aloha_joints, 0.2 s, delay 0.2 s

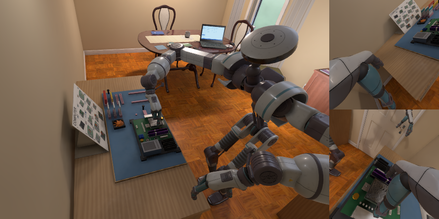R joints 108 65 -90 114 110 -57 -51, 599 -211 115, 1 -1 -100, 0 100 -1, 78, tips 21 -9 153, 21 124 154, 8 55 93. L joints 56 100 -29 129 85 -49 18, 558 415 236, -1 1 -100, -94 34 1, 119, tips 22 14 152, 30 -130 154, 6 -130 154. Torso joints 430. Base. Camera 918 674 949, -31 -72 -63, -94 33 9
[0.974, 1.744, -0.512, 2.244, 1.487, -0.848, 0.317, 1.00, 0.022, 0.014, 0.152, 0.030, -0.130, 0.154, 0.006, -0.130, 0.154, 1.888, 1.138, -1.571, 1.984, 1.922, -1.002, -0.891, 0.66, 0.021, -0.009, 0.153, 0.021, 0.124, 0.154, 0.008, 0.055, 0.093, 0.430, 0.000, 0.000, 0.000]

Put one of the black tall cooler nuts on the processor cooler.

[0.974, 1.744, -0.511, 2.245, 1.487, -0.848, 0.317, 1.00, 0.022, 0.014, 0.152, 0.030, -0.130, 0.154, 0.006, -0.130, 0.154, 1.873, 1.205, -1.546, 1.964, 1.940, -1.013, -0.911, 0.43, 0.021, 0.010, 0.153, 0.021, 0.105, 0.153, 0.008, 0.055, 0.093, 0.430, 0.000, 0.000, 0.000]
